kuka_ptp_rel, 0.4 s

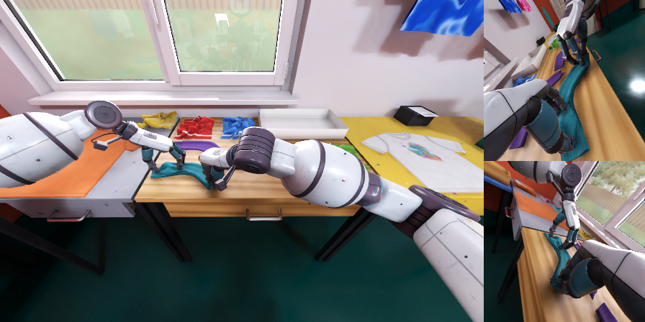R joints 95 33 -66 126 43 -71 37, 635 98 803, 13 13 -98, 67 72 18, 0, tips 22 46 155, 31 67 156, 5 64 155. L joints 98 64 -61 102 102 -66 -42, 719 292 783, 1 1 -100, -30 95 0, 61, tips 21 -18 154, 30 -99 154, 6 -99 155. Torso joints 268. Base. Head 0 42. Camera 265 0 1223, 74 0 -67, 0 -100 0

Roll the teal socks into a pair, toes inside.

R: PTP_REL {A1 2.65, A2 2.30, A3 -0.57, A4 -4.17, A5 10.72, A6 4.96, A7 -11.66}
R: GRIP(0.5)
L: PTP_REL {A1 -0.70, A2 2.55, A3 -0.61, A4 5.16, A5 -5.33, A6 4.97, A7 12.20}
L: GRIP(60.3)
L: SET_index({index_x -1.2, index_y 0.5, index_z 0.7})
L: SET_middle({middle_x -0.8, middle_y -0.2, middle_z -1.1})
